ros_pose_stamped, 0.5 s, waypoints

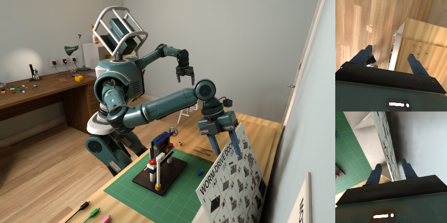R 518 -599 256, 40 -24 -89, 77 -44 46, 55. L 423 254 221, 17 29 -94, 86 -50 0, 100. Base. Camera 343 -1138 637, -3 91 -42, 100 4 3
right_pose: {position: {x: 0.5184, y: -0.5989, z: 0.2556}, orientation: {x: 0.841, y: 0.486, z: 0.115, w: 0.209}}
right_gripper: {position: 0.0548}
left_pose: {position: {x: 0.4227, y: 0.2539, z: 0.2207}, orientation: {x: -0.854, y: -0.490, z: -0.149, w: 0.087}}
left_gripper: {position: 0.0995}
base: {forward: 0.0000, left: 0.0000, turn_left: 0.000}

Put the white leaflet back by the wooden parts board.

right_pose: {position: {x: 0.5197, y: -0.6000, z: 0.2493}, orientation: {x: 0.838, y: 0.484, z: 0.124, w: 0.221}}
right_gripper: {position: 0.0488}
left_pose: {position: {x: 0.4226, y: 0.2537, z: 0.2208}, orientation: {x: -0.854, y: -0.490, z: -0.149, w: 0.087}}
base: {forward: 0.0000, left: 0.0002, turn_left: 0.000}
